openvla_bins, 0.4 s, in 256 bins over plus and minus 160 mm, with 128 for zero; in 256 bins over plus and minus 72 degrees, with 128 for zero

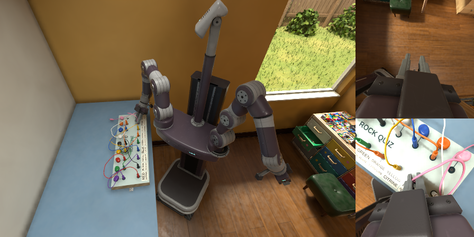R -309 17 1340, -37 89 25, -81 -44 39, 11. L 507 289 826, 58 58 57, 0 70 -72, 25. Base. Camera 1043, 5 -71 -70

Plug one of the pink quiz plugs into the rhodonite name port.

128 134 134 128 128 128 0 128 128 128 128 128 128 67 128 128 128
